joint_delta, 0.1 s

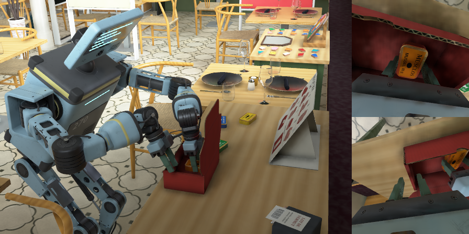R joints 117 35 -84 110 63 -85 67, 568 -118 882, 44 5 -89, -14 99 -1, 34. L joints 111 15 -83 80 69 -89 73, 595 47 802, 17 3 -99, -15 99 0, 57. Torso joints 333. Base. Camera 1196 -1307 1692, -41 81 -42, 90 44 -4

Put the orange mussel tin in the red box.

L500500500500500500500515 B500500500
